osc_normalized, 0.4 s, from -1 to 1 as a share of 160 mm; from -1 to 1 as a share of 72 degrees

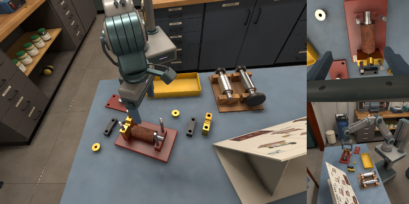R 643 -93 166, 1 -1 -100, 76 -65 1, 91. Camera 947 -119 548, -62 11 -77, 32 94 -12

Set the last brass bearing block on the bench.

[-0.104, -0.365, -0.054, 0.000, 0.000, 0.000, -0.65]
